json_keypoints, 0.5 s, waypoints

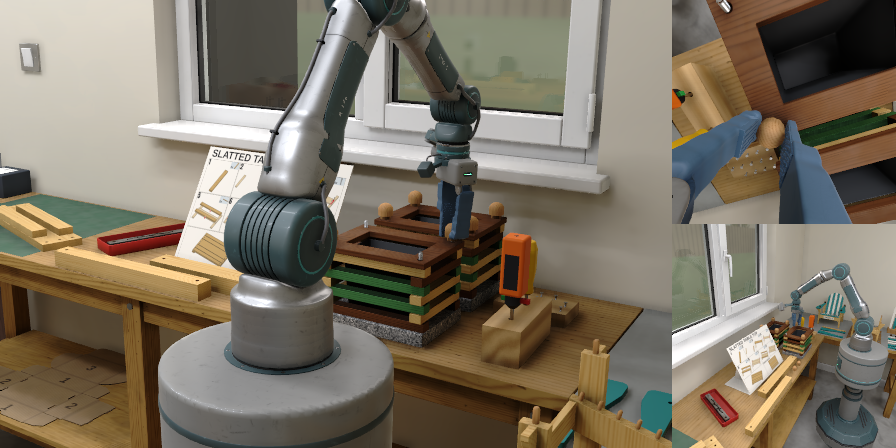R 530 -190 186, -1 1 -100, 82 58 0, 29. Base. Camera -1107 -351 647, 94 22 -27, 23 -97 0
{"arm": {"points": [531.0, -191.9, 306.2, 509.8, -204.6, 186.2, 550.0, -176.1, 186.2]}, "base": [0.0, 0.0, 0.000]}

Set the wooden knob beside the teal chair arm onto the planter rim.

{"arm": {"points": [531.1, -208.4, 304.6, 513.5, -198.5, 184.8, 546.5, -217.3, 184.4]}, "base": [-0.1, -0.1, 0.000]}
